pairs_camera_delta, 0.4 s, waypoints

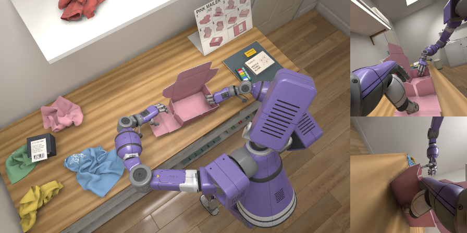R 204 -102 1534, -57 -1 82, -73 46 -50, 3, tips 19 38 123, 22 57 124, 3 56 124, -13 56 121. L -70 6 1357, 50 20 84, -57 81 15, 66, tips 15 -6 124, 21 -88 125, 4 -87 125, -13 -88 121. Base. Camera 2212, 2 -40 -92

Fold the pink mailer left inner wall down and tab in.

R: position x=+3 y=-2 z=+1 rotation rx=-3.8 ry=-5.5 rz=+2.3 grip=-3 thumb thumb_x=+1 thumb_y=+31 thumb_z=-16 index index_x=-2 index_y=-18 index_z=-8 middle middle_x=+1 middle_y=-9 middle_z=-5 ring ring_x=+0 ring_y=-3 ring_z=-1 | L: position x=-28 y=+17 z=+10 rotation rx=+2.5 ry=-14.3 rz=+19.6 grip=+3 thumb thumb_x=+0 thumb_y=+0 thumb_z=+0 index index_x=+0 index_y=-2 index_z=+0 middle middle_x=+0 middle_y=-1 middle_z=+0 ring ring_x=+0 ring_y=-1 ring_z=+0 | base forward=+0 left=+0 turn_left=+0.0
